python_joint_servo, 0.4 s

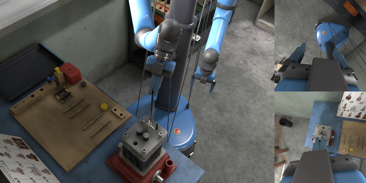R joints -38 32 108 -23 -111 26, 568 60 1251, 57 -2 -82, -4 -100 0, 6. L joints 1 -44 123 0 -79 -1, 161 217 891, 0 0 -100, 0 -100 0, 94. Torso joints 836. Base. Camera 1188 216 2040, -59 -21 -78, -35 93 2
right.servo_j([-0.659, 0.562, 1.889, -0.399, -1.930, 0.456])
right.gripper.move(0.006)
left.servo_j([0.016, -0.765, 2.140, 0.003, -1.372, -0.019])
left.gripper.move(0.094)
torso.move(0.836)
base.move(0.000, 0.000, 0.000)

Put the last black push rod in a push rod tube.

right.servo_j([-0.658, 0.547, 1.879, -0.394, -1.907, 0.467])
right.gripper.move(0.000)
left.servo_j([0.014, -0.766, 2.139, 0.002, -1.371, -0.016])
